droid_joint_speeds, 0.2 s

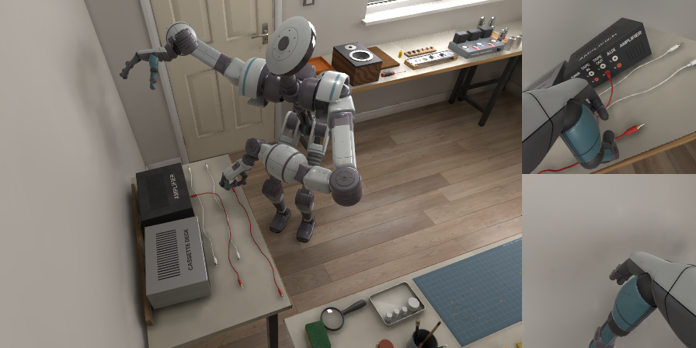R joints 85 108 -11 138 63 -100 129, 493 -536 553, 75 -12 -65, 0 -98 19, 119, tips 21 -14 152, 30 130 154, 6 130 155. L joints 114 25 -100 134 37 -74 76, 486 -139 56, 3 -1 -100, -75 66 -3, 12, tips 24 -35 133, 26 -81 135, 9 -54 93. Torso joints 347. Base. Camera 1464 499 1277, -64 -32 -70, -42 91 -4

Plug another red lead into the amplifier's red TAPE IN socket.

[0.01, 0.00, -0.01, 0.00, 0.00, 0.01, 0.00, 0.00, 0.000, 0.000, 0.000, 0.000, 0.000, 0.000, 0.000, 0.000, 0.000, -0.15, -0.10, -0.05, -0.04, -0.15, -0.08, 0.11, 0.90, 0.000, 0.000, 0.000, 0.000, 0.000, 0.000, 0.000, 0.000, 0.000, 0.000, 0.000, 0.000, 0.00]
